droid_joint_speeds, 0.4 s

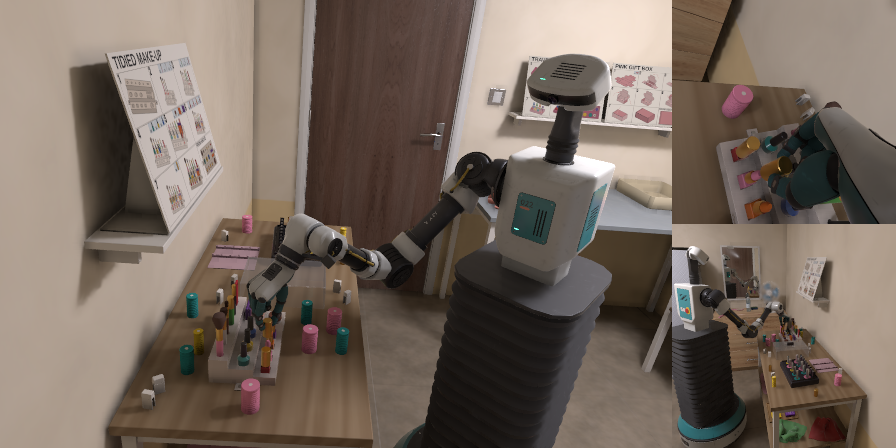R joints 33 20 95 19 -85 1, 585 -345 119, 4 -1 -100, 100 0 4, 7, tips 15 32 124, 16 63 125, 7 45 65, -10 42 58, -22 41 52. Torso joints 312. Base. Camera 1157 355 751, -68 -62 -39, -69 72 8

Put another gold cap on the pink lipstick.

[-0.01, -0.01, -0.01, -0.01, 0.02, 0.00, 1.00, 0.000, 0.000, 0.000, 0.000, 0.000, 0.000, 0.000, 0.000, 0.000, 0.000, 0.000, 0.000, 0.000, 0.000, 0.000, 0.000, 0.000, 0.000, 0.000]
